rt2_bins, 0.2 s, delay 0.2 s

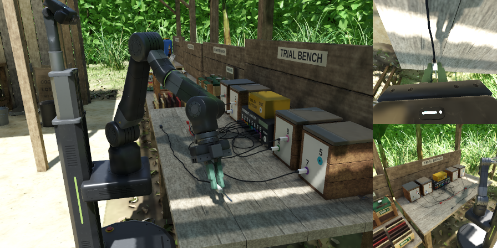R 351 -558 86, 11 -41 -91, 97 25 0, 12. Base. Camera 151 -1291 512, 15 94 -30, 99 -17 -3

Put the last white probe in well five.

0 156 131 136 128 129 176 255 128 128 128
